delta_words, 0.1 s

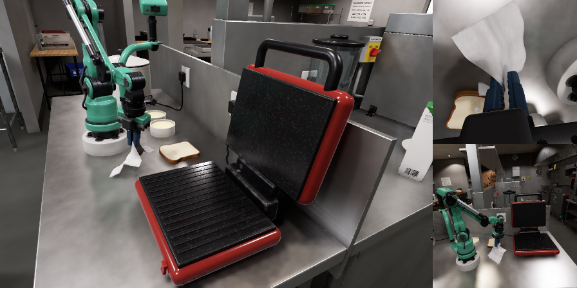R -212 329 638, -15 98 15, -94 -19 28, 6. Camera 421, 2 45 89, 100 -5 0

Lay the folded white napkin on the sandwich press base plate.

R right 4 up 23 near 4 tipnear 1 tipright 4 close 6
